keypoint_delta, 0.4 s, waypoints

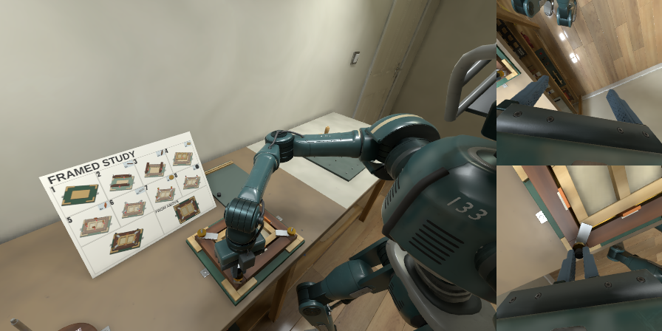R 10 552 316, 0 100 1, 88 0 47, 15. L 134 376 10, 0 100 0, 3 0 -100, 110. Base. Camera 1432, 4 57 82, 100 -6 0

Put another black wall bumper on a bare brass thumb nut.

R501502500486500492512501506 L500500500 B500500500
